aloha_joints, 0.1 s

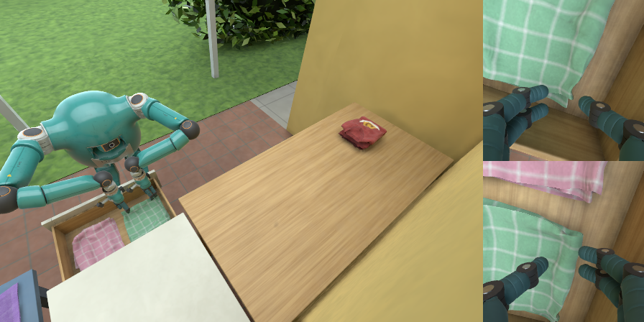R joints 121 52 -100 124 -100 68 85, 399 -68 722, 6 0 -100, -96 -28 -6, 33, tips 0 -26 146, 12 25 146, -12 25 147. L joints 112 51 -88 125 -103 77 -63, 395 64 725, 7 0 -100, -96 -28 -7, 33, tips 0 26 145, 12 -25 146, -12 -24 146. Torso joints 339. Base. Camera 1186 64 1763, -51 39 -76, 59 81 2
[1.951, 0.897, -1.544, 2.184, -1.797, 1.348, -1.104, 0.26, 0.000, 0.026, 0.145, 0.012, -0.025, 0.146, -0.012, -0.024, 0.146, 2.112, 0.900, -1.739, 2.172, -1.744, 1.184, 1.481, 0.26, 0.000, -0.026, 0.146, 0.012, 0.025, 0.146, -0.012, 0.025, 0.147, 0.339, 0.000, 0.000, 0.000]

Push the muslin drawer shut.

[1.992, 0.920, -1.509, 2.181, -1.720, 1.369, -1.136, 0.26, 0.000, 0.025, 0.145, 0.012, -0.025, 0.147, -0.012, -0.024, 0.146, 2.166, 0.926, -1.722, 2.172, -1.661, 1.195, 1.440, 0.27, 0.000, -0.026, 0.146, 0.012, 0.025, 0.146, -0.012, 0.025, 0.147, 0.336, 0.000, 0.000, 0.000]
